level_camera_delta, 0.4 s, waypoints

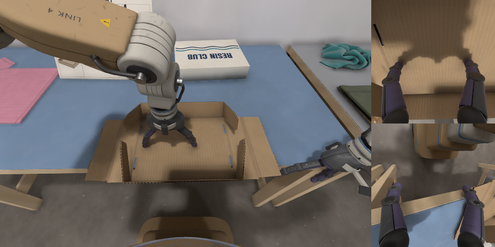R 327 465 167, -39 92 -1, -92 -39 -1, 126, tips 0 -75 146, 0 72 147. L -49 419 250, 0 100 1, 100 0 2, 126, tips 0 75 146, 0 -74 147. Base. Head 0 52. Camera 1235, 0 79 62, 100 0 0

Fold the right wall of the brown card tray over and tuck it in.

R493479501501499500500t500500500i500503499 L500508500500500500491t500493503i500514505 B500500500
